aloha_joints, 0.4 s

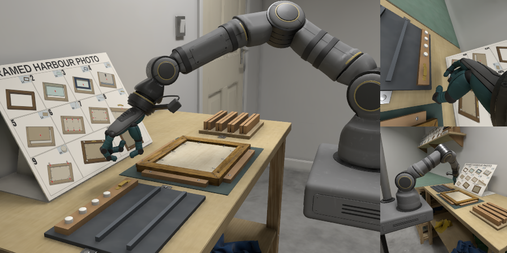R joints 15 52 55 83 -37 31 -12, 553 262 59, 0 0 -100, 60 80 0, 17, tips 14 19 90, 14 60 91, 5 37 62. Torso joints 538. Base. Camera 108 904 352, 39 -88 -27, -91 -40 0
[0.260, 0.913, 0.955, 1.454, -0.641, 0.540, -0.212, 0.21, 0.014, 0.019, 0.090, 0.014, 0.060, 0.091, 0.005, 0.037, 0.062, 0.538, 0.000, 0.000, 0.000]

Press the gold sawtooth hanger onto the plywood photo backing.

[0.202, 1.278, 1.221, 1.119, -0.600, 0.937, -0.948, 0.21, 0.014, 0.019, 0.090, 0.014, 0.060, 0.091, 0.005, 0.037, 0.061, 0.539, 0.000, 0.000, 0.000]
